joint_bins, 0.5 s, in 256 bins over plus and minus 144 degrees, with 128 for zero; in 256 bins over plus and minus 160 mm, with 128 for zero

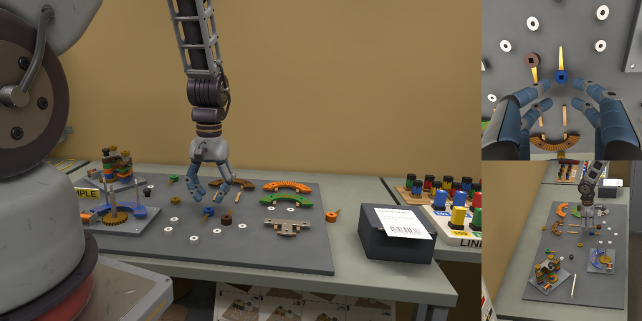R joints -6 44 112 0 25 -98, 741 51 60, -1 0 -100, -24 97 0, 31, tips 18 -24 147, 18 23 147, -18 23 146, -18 -23 146. Torso joints 498. Base. Camera 84 -312 388, 87 38 -31, 40 -92 1

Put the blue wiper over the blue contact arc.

128 131 128 128 126 128 62 128 128 128 128 128 128 128 128 128 128 128 128 128 128 128 128
